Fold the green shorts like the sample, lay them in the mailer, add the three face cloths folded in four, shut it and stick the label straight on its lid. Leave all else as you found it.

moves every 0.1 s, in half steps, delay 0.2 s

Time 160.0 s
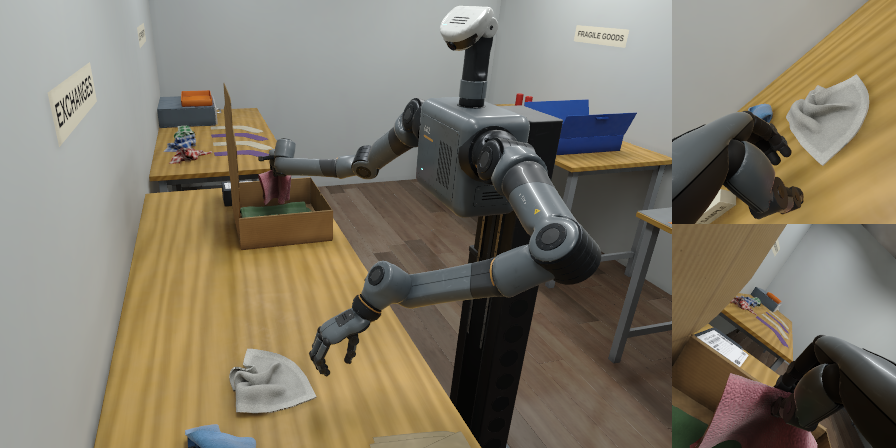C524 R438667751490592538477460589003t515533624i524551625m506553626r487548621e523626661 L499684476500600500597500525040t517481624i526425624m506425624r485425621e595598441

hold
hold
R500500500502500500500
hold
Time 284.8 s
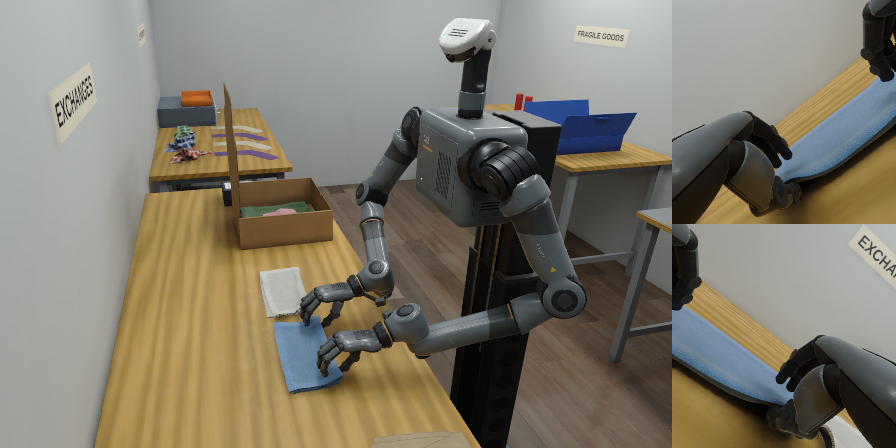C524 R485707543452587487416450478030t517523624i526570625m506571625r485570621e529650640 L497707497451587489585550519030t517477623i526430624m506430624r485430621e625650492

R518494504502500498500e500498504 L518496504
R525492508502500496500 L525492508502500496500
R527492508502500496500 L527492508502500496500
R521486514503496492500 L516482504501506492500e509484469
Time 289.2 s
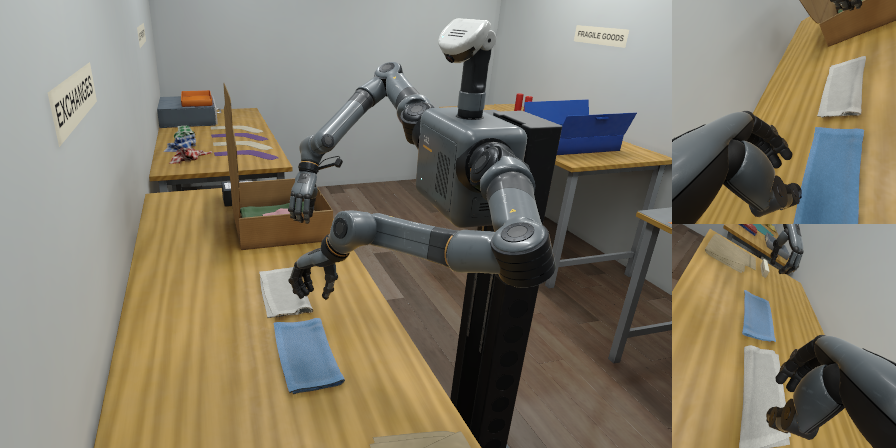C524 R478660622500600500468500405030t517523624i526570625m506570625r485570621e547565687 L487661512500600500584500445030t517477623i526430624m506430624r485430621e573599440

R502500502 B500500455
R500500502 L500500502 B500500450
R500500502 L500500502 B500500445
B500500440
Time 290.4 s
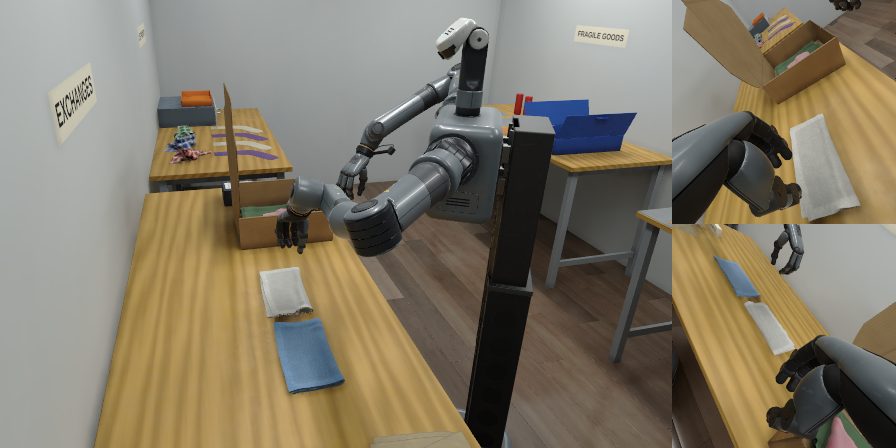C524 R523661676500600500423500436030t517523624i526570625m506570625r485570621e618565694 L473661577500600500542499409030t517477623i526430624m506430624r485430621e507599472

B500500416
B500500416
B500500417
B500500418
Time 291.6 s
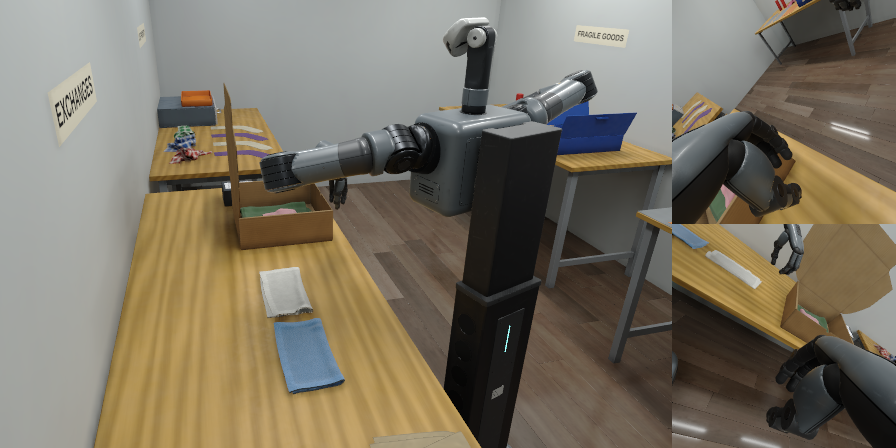C524 R610661696500600500400500502030t517523624i526570625m506570625r485570621e693565648 L507661655500600499472499404030t517477623i526430624m506430624r485430621e464599552

B500500456
B500500462
B500500469
B500500475
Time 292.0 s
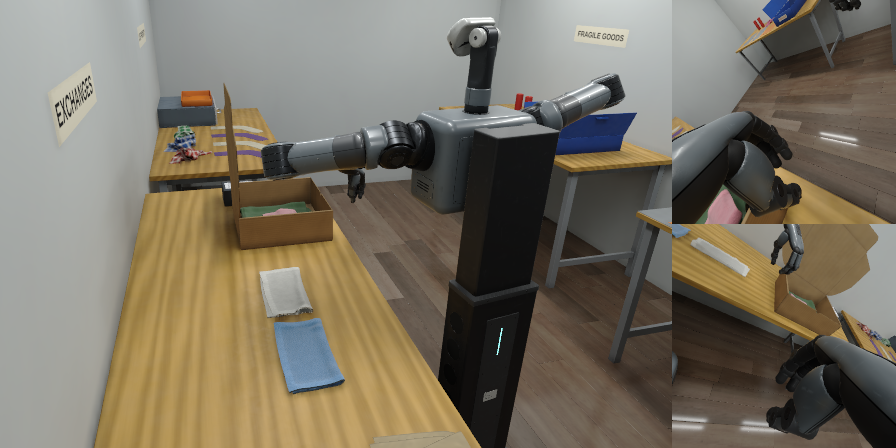C524 R629661692500600500401500517030t517523624i526570625m506570625r485570621e703565634 L521661667500600499458499409030t517477623i526430624m506430624r485430621e463599570

R498498500 B500500481
L498500498 B500500488
L498500498500498500500
R498500498 B503500500
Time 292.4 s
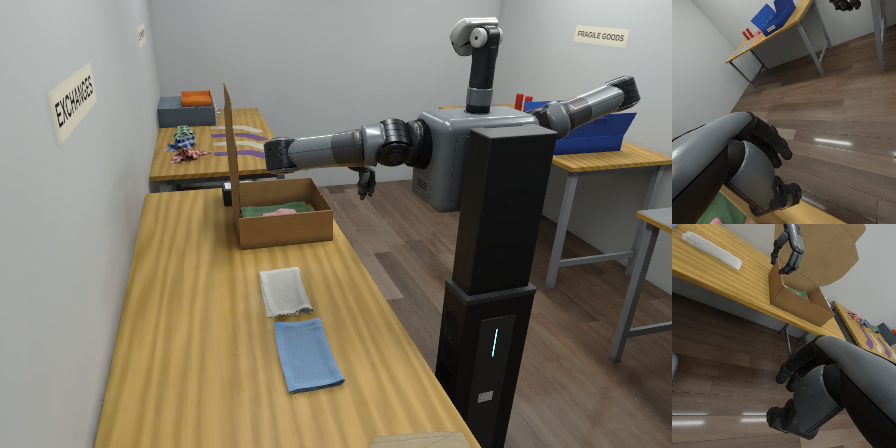C524 R637660690500600500403500524030t517523624i526570625m506570625r485570621e707565627 L528661672500600499452499412030t517477623i526430624m506430624r485430621e463599578

B510500501
B519500501
L499502506 B527500500
B534500500
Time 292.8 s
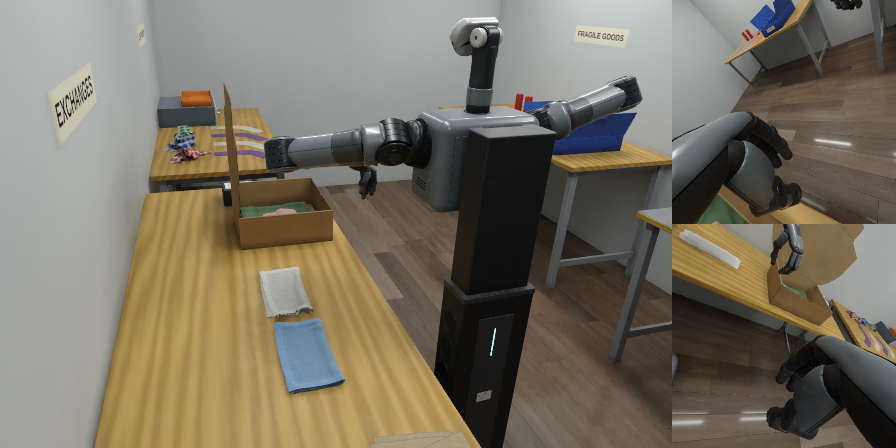C524 R637660691500600501403500524030t517523624i526570625m506570625r485570621e705565631 L527660674500600500452500412030t517477623i526430624m506430624r485430621e462599582

B541500500
B547500500
B552500500
B557500499
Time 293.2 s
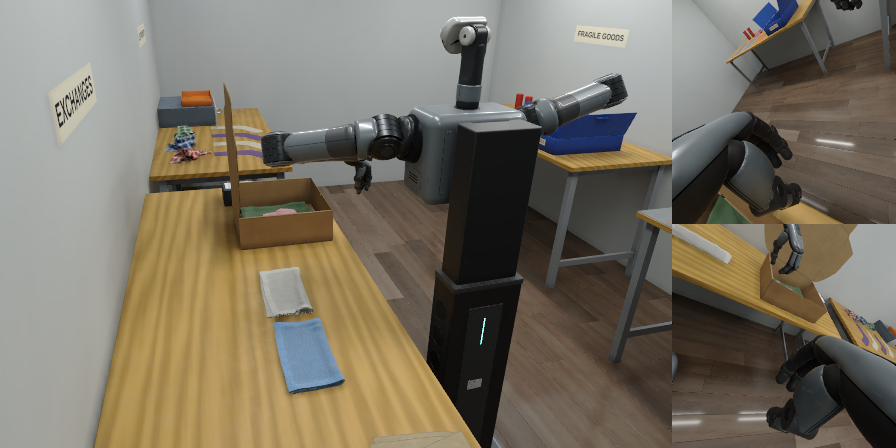C524 R632660707500600500403500524030t517523624i526570625m506570625r485570621e700565648 L522661690500600500452499412030t517477623i526430624m506430624r485430621e457599599

B562500499
R498502504 B565500499
B568500500
B569500500
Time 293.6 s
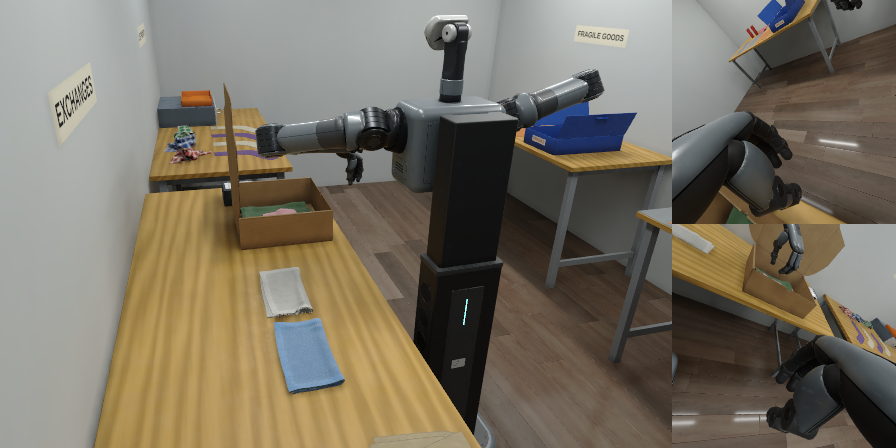C524 R625660732500600500403500524030t517523624i526570625m506570625r485570621e693565674 L515661715500600500452499412030t517477623i526430624m506430624r485430621e449599625

B570500500
B570500500
B569500500
B566500500
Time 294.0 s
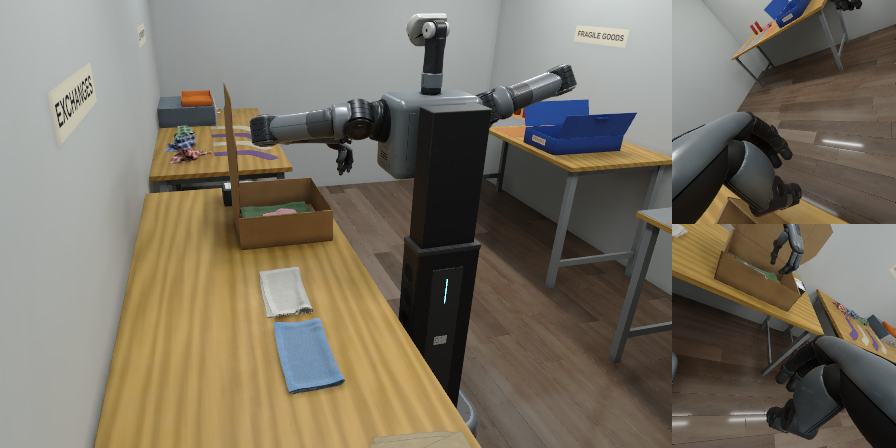C524 R616660762500600500403500524030t517523624i526570625m506570625r485570621e684565703 L506661744500600499452499412030t517477623i526430624m506430624r485430621e441599655

B563500499
B559500499
B555500499
B549500500
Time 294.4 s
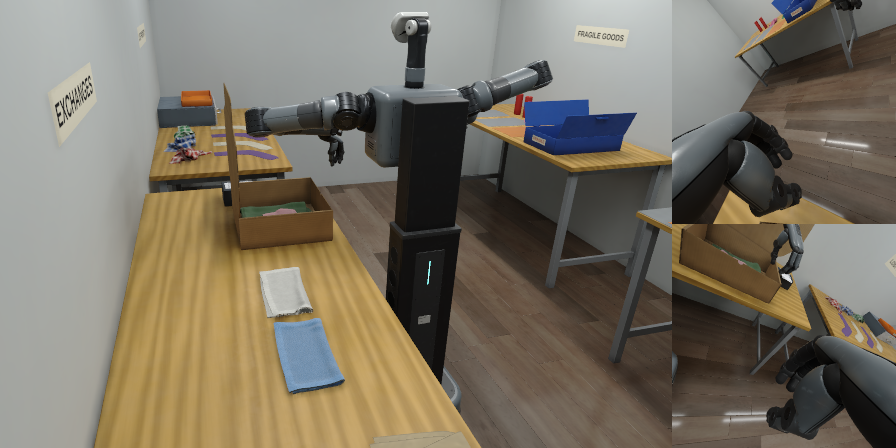C524 R608661790500600500403500524030t517523624i526570625m506570625r485570621e676565730 L498661773500600499452499412030t517477623i526430624m506430624r485430621e433599682

B543500500
B537500500
B530500500
B522500500
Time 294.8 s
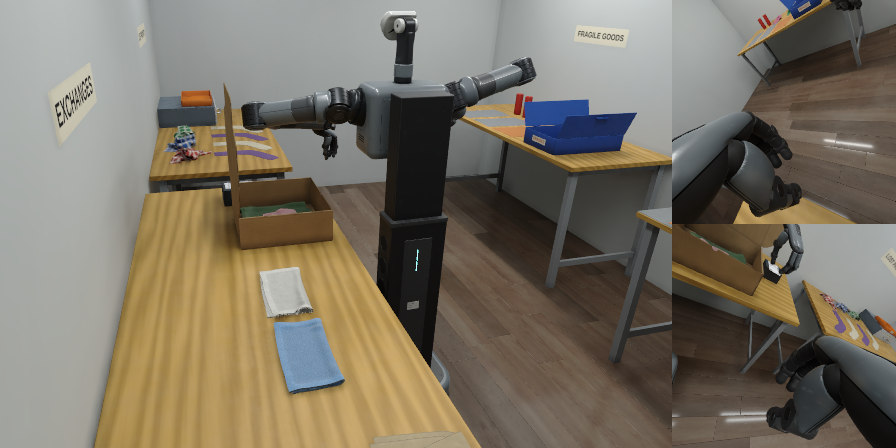C524 R602661810500600500403500524030t517523624i526570625m506570625r485570621e670565749 L492661793500600499452499412030t517477623i526430624m506430624r485430621e427599701

B514500500
B506500500
B501500503
B500500508
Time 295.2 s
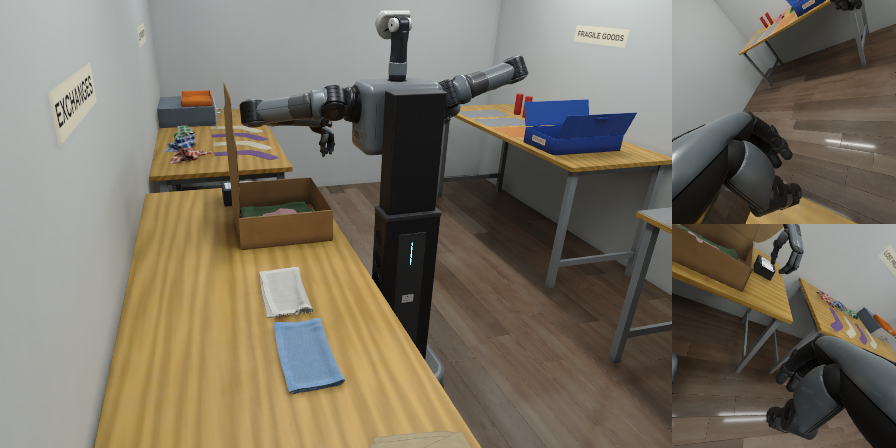C524 R599661819500600500403500524030t517523624i526570625m506570625r485570621e669565756 L490661801500600499452499412030t517477623i526430624m506430624r485430621e425599708

B500500516
B500500524
L496502502 B500500531
B500500536
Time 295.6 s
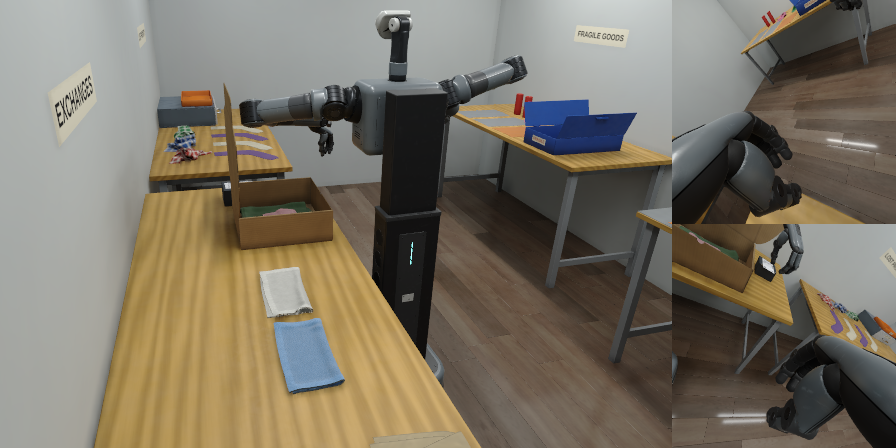C524 R596660819500600500402500522030t517523624i526570625m506570625r485570621e666565760 L487660798500600499454499411030t517477623i526430624m506430624r485430621e425599702

R498498498500498500500 B500500542
L500498496 B500500548
B500500553
B500500558
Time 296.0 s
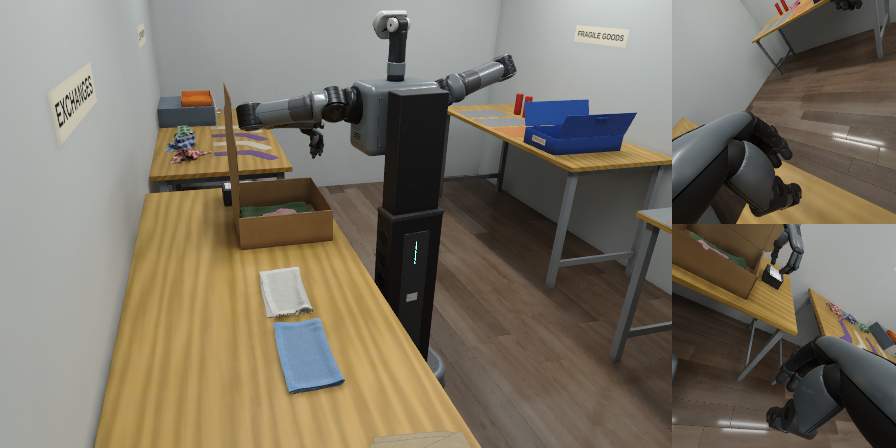C524 R581660823500600500400500509030t517523624i526570625m506570625r485570621e657565774 L475661790500600499465499406030t517477623i526430624m506430624r485430621e425599685

R498500500 B500500563
R498500500 B500500568
L500500498 B500500572
B500500575
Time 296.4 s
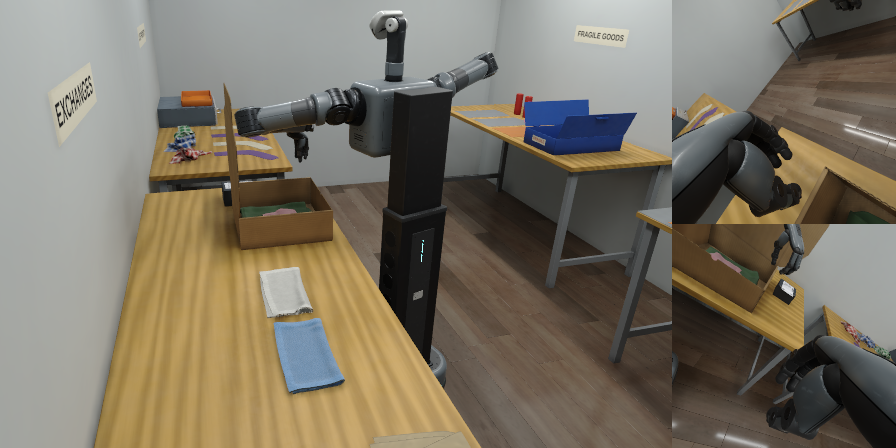C524 R558661826500600500400500491030t517523624i526570625m506570625r485570621e641565792 L460661774500600499483499401030t517477623i526430624m506430624r485430621e430599661

B500500578
B500500581
B500500583
L500500498 B500500584
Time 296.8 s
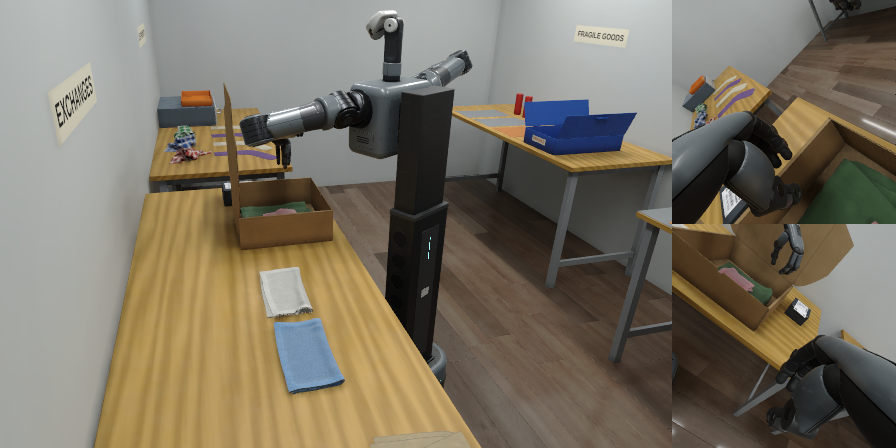C524 R528660823500600500405500468030t517523624i526570625m506570625r485570621e617565809 L445661749500600499506499400030t517477623i526430624m506430624r485430621e443599632

B500500584
B500500584
B500500584
B500500583
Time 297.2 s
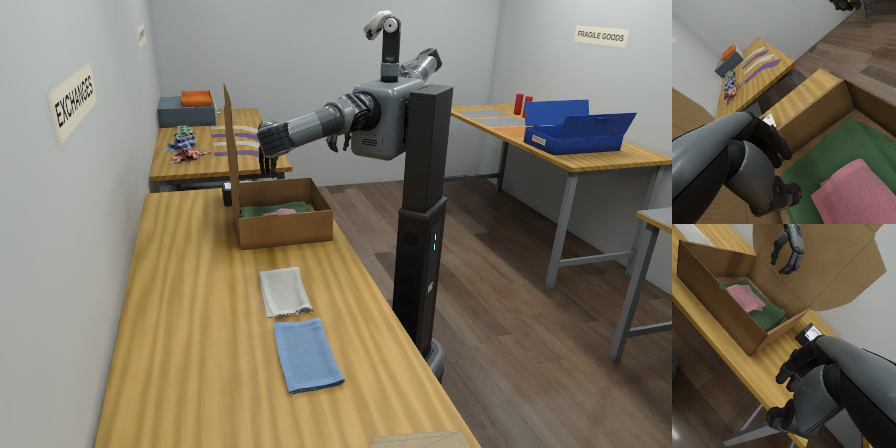C524 R498660812500600500416500445030t517523624i526570625m506570625r485570621e587565821 L436661720500600499531499405030t517477623i526430624m506430624r485430621e463599606

B500500581
B500500578
B500500575
B500500572
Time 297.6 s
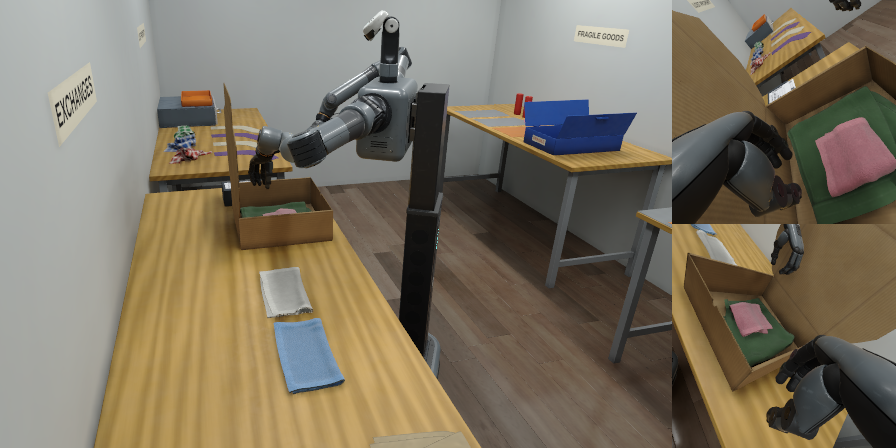C524 R471660794500600500433500426030t517523624i526570625m506570625r485570621e555565825 L435661689500600500554499416030t517477623i526430624m506430624r485430621e489599586

B500500568
B500500563
B500500558
L500500502 B500500553
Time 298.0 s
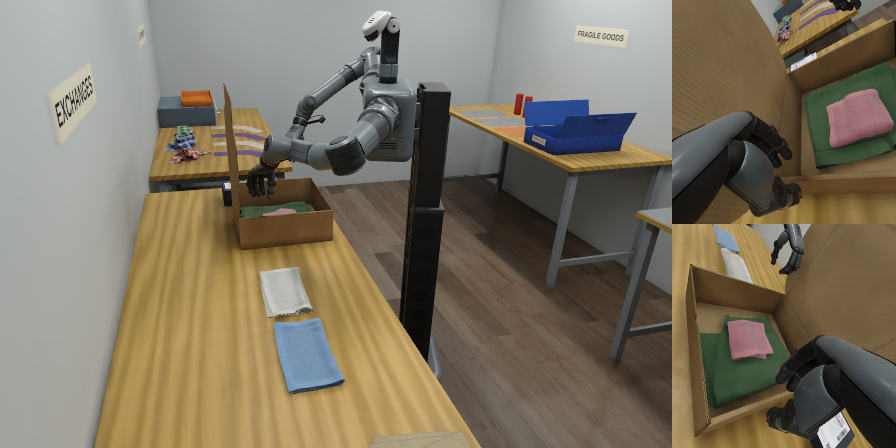C524 R453660773500600500450500413030t517523624i526570625m506570625r485570621e529565822 L439661663501600500571499429030t517477623i526430624m506430624r485430621e514599574

B500500548
B500500542
R500500502 B500500536
B500500529
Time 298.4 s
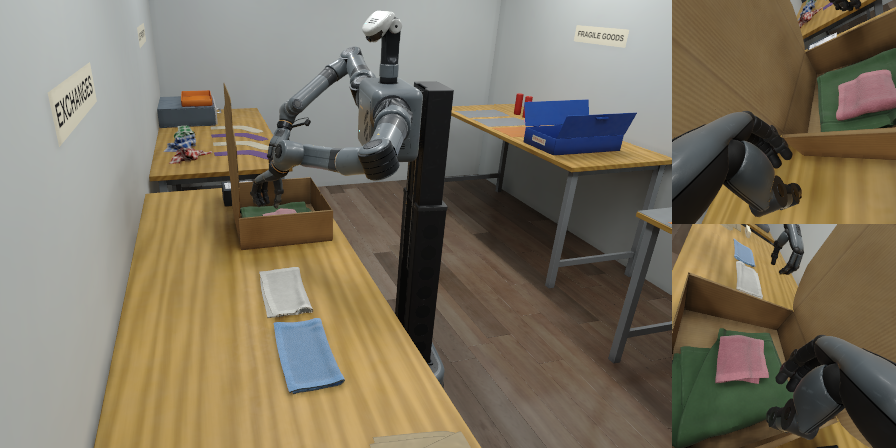C524 R442660756500600500465500406030t517523624i526570625m506570625r485570621e511565817 L446661645501600500581499441030t517477623i526430624m506430624r485430621e533599569

B500500522
R502500502 L498500502 B500500515
R502500504 B500500509
hold
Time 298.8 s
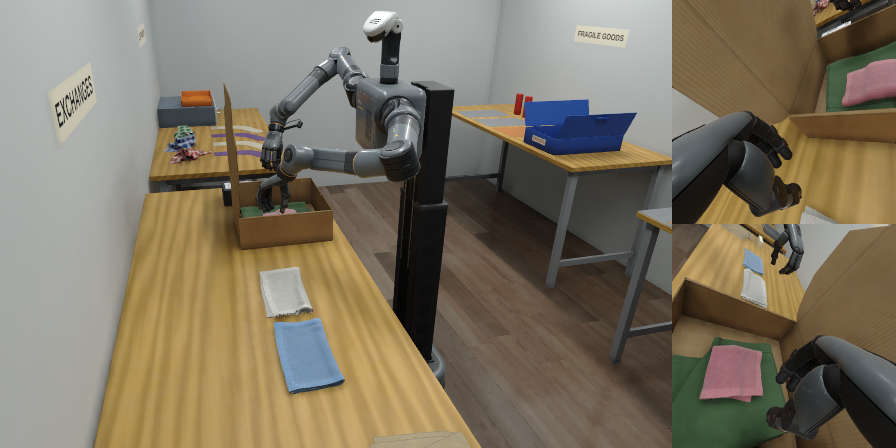C524 R438660747500600500473500404030t517523624i526570625m506570625r485570621e502565813 L451661636501600500586499448030t517477623i526430624m506430624r485430621e542599568

L500498502
hold
hold
hold
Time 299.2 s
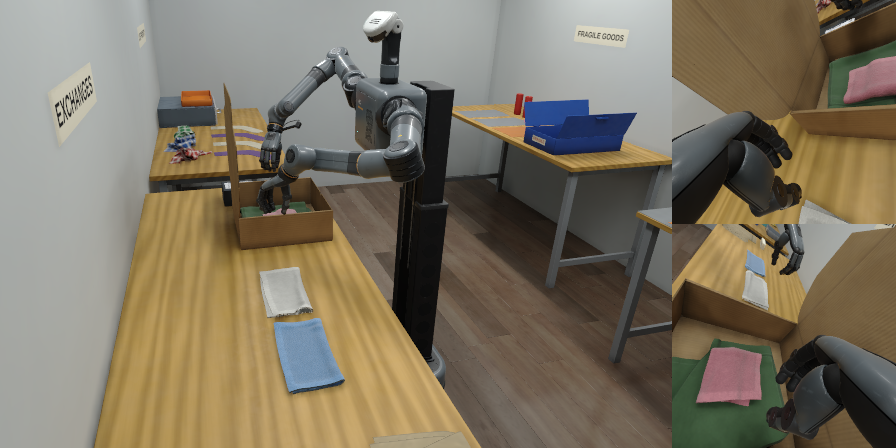C524 R438661746500600500474500404030t517523624i526570625m506570625r485570621e502565813 L452661636501600500586499449030t517477623i526430624m506430624r485430621e543599568

hold
R502502498500498500500
R507506491502494498500
R513512485506488497500
R516518478506482497500
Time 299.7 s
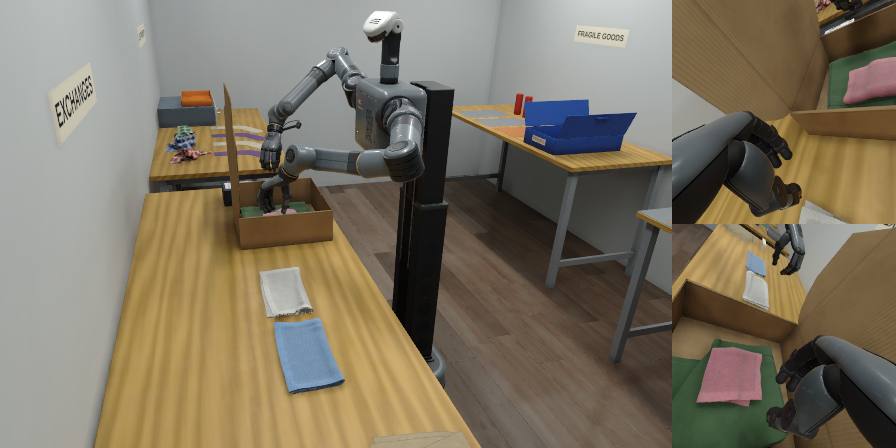C524 R438661745501600501475501403030t517523624i526570625m506570625r485570621e501565813 L452661636501600500586499449030t517477623i526430624m506430624r485430621e543599568

R522522474506480495500
R527524467506476495500e472524497
R533526461504474496500e472536499
R536528458504472496500e472544499
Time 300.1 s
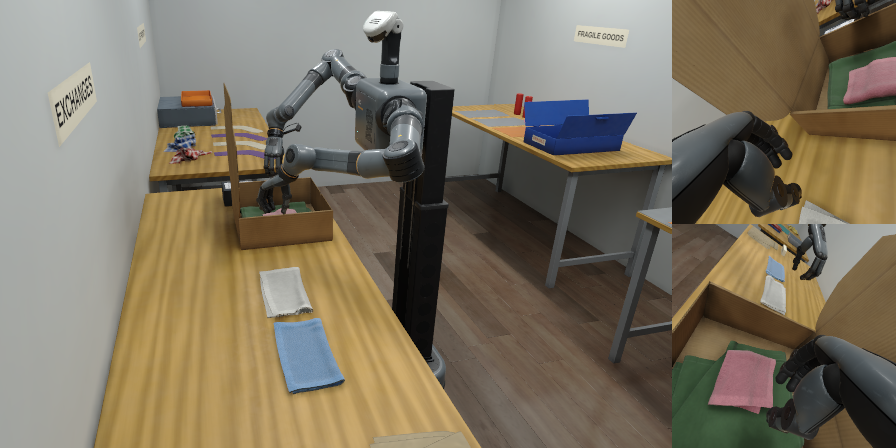C524 R443666739503600506491506401030t517523624i526570625m506570625r485570621e495569812 L452661636501600500586499449030t517477623i526430624m506430624r485430621e543599568

R536526454502474498500e476546500
R536522454498476498500e482554500
R536518458496478498500e492558503
R531514461494482501500e498562504
